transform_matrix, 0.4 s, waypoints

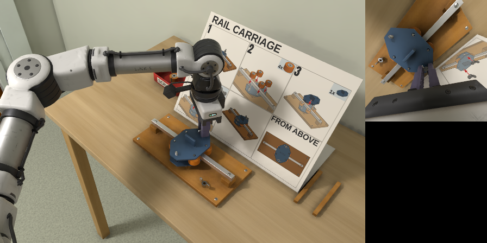R 800 50 67, 0 0 -100, 45 89 0, 12. Base. Camera 334 -392 748, 46 52 -71, 75 -66 0
matrix: -0.893 0.450 0.002 0.800 0.450 0.893 -0.001 0.050 -0.002 0.000 -1.000 0.067; gripper: 0.012
base: 0.000 0.000 0.000

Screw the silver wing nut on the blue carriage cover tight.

matrix: -0.237 0.971 0.007 0.800 0.971 0.237 0.003 0.051 0.001 0.007 -1.000 0.068; gripper: 0.000
